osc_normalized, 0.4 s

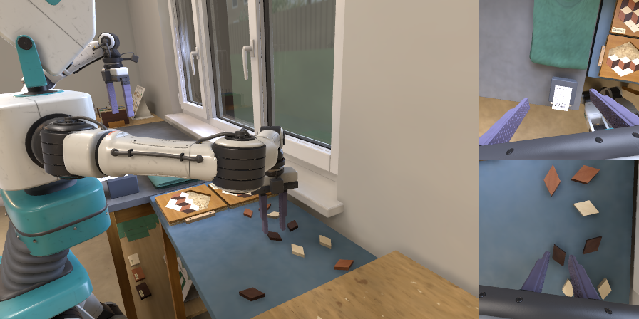R 479 -346 36, 0 0 -100, 86 -52 0, 40. L 400 347 316, 0 0 -100, 0 -100 0, 128. Base. Camera -97 -848 505, 64 69 -33, 72 -69 -6

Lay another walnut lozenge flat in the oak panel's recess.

[-0.001, 0.003, -0.092, 0.001, 0.000, 0.013, 0.38, 0.000, 0.000, 0.000, 0.000, 0.000, 0.000, -1.00, 0.000, 0.000, 0.000]
